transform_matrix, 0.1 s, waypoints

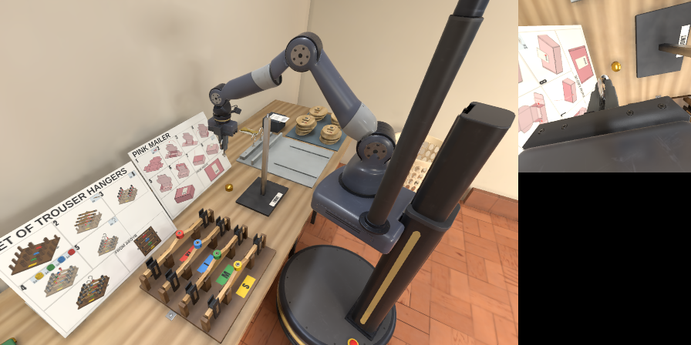R 574 225 200, 1 0 -100, -93 -36 -1, 5. Base. Camera -172 795 776, 55 -58 -60, -71 -70 4
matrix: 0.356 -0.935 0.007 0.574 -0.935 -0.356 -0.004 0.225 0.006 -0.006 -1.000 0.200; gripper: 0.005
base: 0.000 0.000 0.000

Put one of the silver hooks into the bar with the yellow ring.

matrix: 0.359 -0.933 0.001 0.530 -0.933 -0.359 0.000 0.273 0.001 -0.001 -1.000 0.208; gripper: 0.000
base: 0.000 -0.001 0.000
